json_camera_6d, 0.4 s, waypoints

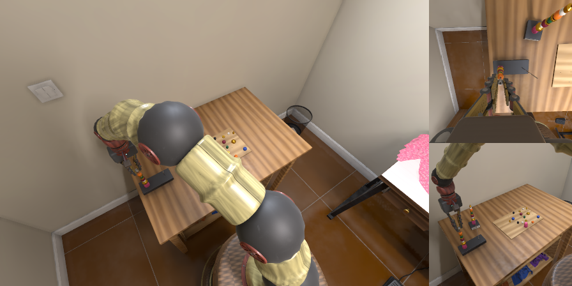R -351 113 864, 0 58 81, 84 -44 32, 13. Base. Camera 977, 1 -58 -81
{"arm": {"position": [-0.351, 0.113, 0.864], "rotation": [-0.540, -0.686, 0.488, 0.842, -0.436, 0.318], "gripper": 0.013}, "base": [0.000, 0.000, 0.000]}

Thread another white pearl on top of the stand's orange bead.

{"arm": {"position": [-0.351, 0.119, 0.873], "rotation": [-0.540, -0.686, 0.488, 0.842, -0.437, 0.317], "gripper": 0.008}, "base": [0.000, 0.000, 0.000]}
